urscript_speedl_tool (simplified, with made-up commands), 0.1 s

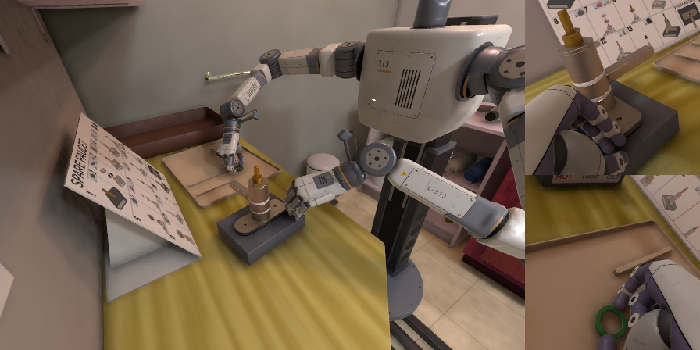R -117 459 761, 16 98 -6, -33 0 -94, 17, tips 17 24 107, 17 68 108, 6 44 63, -10 41 57, -22 41 51. L 60 402 485, -35 89 30, 92 26 30, 5, tips 15 -37 124, 21 -57 125, 4 -57 126, -12 -57 121, -28 -59 109. Base. Camera 1314, -3 54 84, 100 6 0

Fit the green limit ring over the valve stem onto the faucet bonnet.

right: speedl(in_tool([0.082, 0.080, -0.122, 0.02, 0.00, -0.16]), a=5)
right: rq_move(249)
right: set_thumb([0.000, -0.019, 0.000])
right: set_index([-0.011, 0.024, 0.006])
right: set_middle([0.000, 0.000, 0.000])
right: set_ring([0.002, 0.011, -0.012])
right: set_little([-0.004, 0.011, 0.002])
left: speedl(in_tool([0.000, 0.000, 0.000, 0.00, 0.00, 0.00]), a=5)
left: rq_move(242)
left: set_thumb([0.000, 0.000, 0.000])
left: set_index([0.000, 0.000, 0.000])
left: set_middle([0.000, 0.000, 0.000])
left: set_ring([0.000, 0.000, 0.000])
left: set_little([0.000, 0.000, 0.000])
set_base([0.000, 0.000, 0.00])
